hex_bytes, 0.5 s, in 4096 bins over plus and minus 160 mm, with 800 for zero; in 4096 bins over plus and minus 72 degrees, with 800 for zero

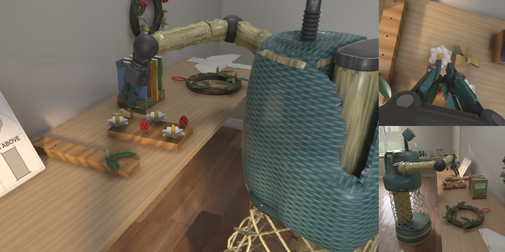R -221 521 1333, -33 92 19, 50 0 87, 13. Base. Camera 684, 1 43 90, 100 -2 0

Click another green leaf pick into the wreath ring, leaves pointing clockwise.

6E1DFF7968437FB74BFFF800800800
